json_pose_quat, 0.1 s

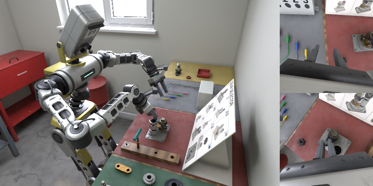R 480 18 98, 39 43 -82, 74 -67 0, 11. L 458 243 105, 53 -12 -84, -22 -98 0, 46. Camera 744 -725 680, -36 79 -50, 91 40 -3
{"right": {"position": [0.480, 0.018, 0.098], "rotation": [0.123, -0.872, -0.386, -0.275], "gripper": 0.011}, "left": {"position": [0.458, 0.243, 0.105], "rotation": [0.033, 0.953, -0.103, 0.281], "gripper": 0.046}}

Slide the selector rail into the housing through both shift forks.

{"right": {"position": [0.480, 0.018, 0.097], "gripper": 0.026}}
